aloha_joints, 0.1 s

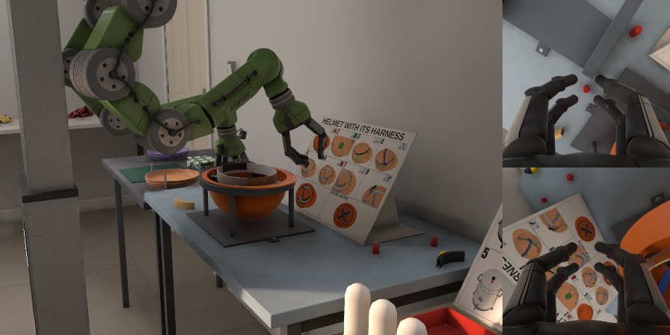R joints -12 -33 65 88 130 115 1, 504 -163 1028, 46 -11 -88, -75 48 -46, 25, tips 18 -20 147, 18 20 147, -18 20 147, -18 -20 146. L joints -4 -33 59 76 137 111 -92, 444 203 892, 18 11 -98, 50 -86 -1, 25, tips 18 20 146, 18 -21 146, -18 -21 146, -18 20 147. Torso joints 806. Base. Camera -187 -1293 1293, 41 89 -22, 91 -42 -2
[-0.074, -0.582, 1.021, 1.326, 2.387, 1.936, -1.612, 0.20, 0.018, 0.020, 0.146, 0.018, -0.021, 0.146, -0.018, -0.021, 0.146, -0.018, 0.020, 0.147, -0.204, -0.569, 1.136, 1.527, 2.271, 2.004, 0.016, 0.20, 0.018, -0.020, 0.147, 0.018, 0.020, 0.147, -0.018, 0.020, 0.147, -0.018, -0.020, 0.146, 0.806, 0.000, 0.000, 0.000]

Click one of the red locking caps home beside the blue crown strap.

[-0.071, -0.560, 0.960, 1.313, 2.432, 1.855, -1.570, 0.20, 0.018, 0.020, 0.147, 0.018, -0.022, 0.147, -0.018, -0.021, 0.146, -0.018, 0.021, 0.147, -0.073, -0.518, 1.014, 1.589, 2.399, 1.783, 0.146, 0.20, 0.019, -0.020, 0.146, 0.018, 0.021, 0.147, -0.018, 0.021, 0.147, -0.018, -0.021, 0.146, 0.806, 0.000, 0.000, 0.000]
